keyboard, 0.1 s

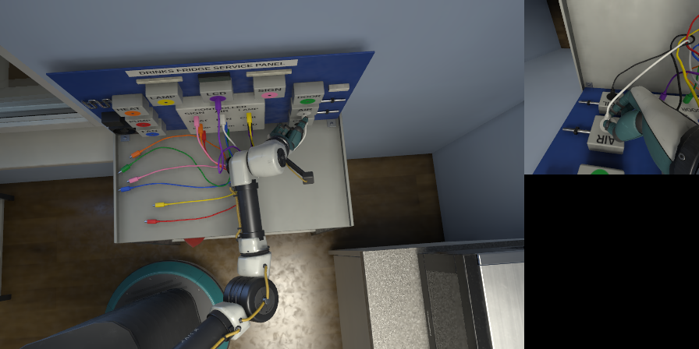R 108 1087 337, 52 23 82, -18 97 -16, 0, tips 17 38 123, 16 59 126, 7 45 62, -10 43 56, -22 42 51. Base. Camera 1270, 0 98 18, 100 0 0

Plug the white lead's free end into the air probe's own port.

> f1 w1 i1
